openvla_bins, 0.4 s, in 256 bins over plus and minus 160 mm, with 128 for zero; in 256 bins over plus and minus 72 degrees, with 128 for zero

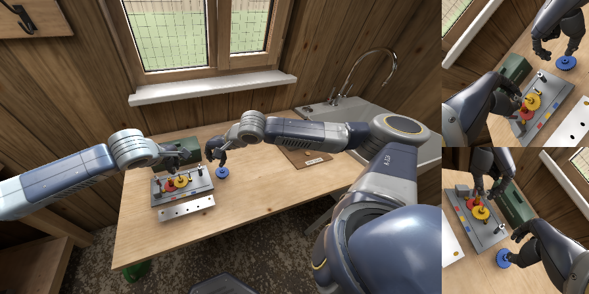R -17 54 588, -1 72 69, -75 -47 47, 30, tips 15 25 125, 23 69 125, 7 69 126, -10 41 65, -21 39 59. L -166 78 545, 0 73 69, -4 69 -73, 4, tips 15 -37 124, 24 -57 126, 6 -56 125, -10 -42 56, -22 -42 51. Base. Head -18 43. Camera 544, 0 -72 -69

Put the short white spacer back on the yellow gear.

144 146 153 127 127 126 79 128 128 128 128 128 128 128 128 128 128 128 128 128 128 128 134 131 136 128 127 128 0 128 128 128 128 128 128 128 128 128 128 128 128 128 128 128 128 128 128 128 128
